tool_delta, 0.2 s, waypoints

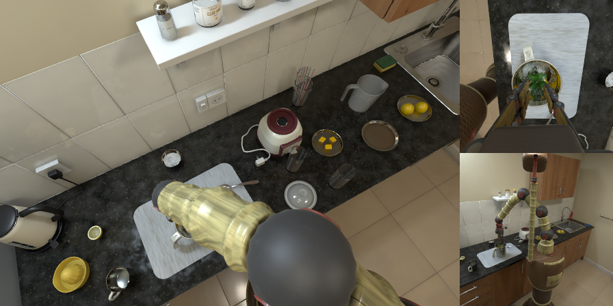R -178 871 161, 1 100 0, -52 1 85, 34. Base. Camera 1062, -5 90 42, 100 5 0

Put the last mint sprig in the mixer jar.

R501501526500500500499 B500500500
